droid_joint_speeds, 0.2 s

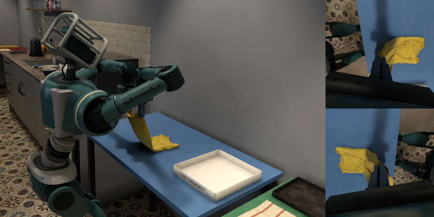R joints 125 32 -106 119 118 -80 -22, 343 -86 1031, 0 0 -100, -98 -22 0, 3. L joints 106 26 -85 114 -72 95 163, 346 50 1033, 0 1 -100, 96 -28 -1, 4. Torso joints 355. Base. Camera -413 -1198 1507, 59 74 -31, 79 -61 5

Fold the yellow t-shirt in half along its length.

[-0.17, -0.08, -0.08, -0.39, -0.14, -0.01, -0.14, 0.96, -0.07, -0.04, -0.15, -0.42, -0.12, -0.03, -0.16, 0.98, -0.003, 0.000, 0.000, 0.00]
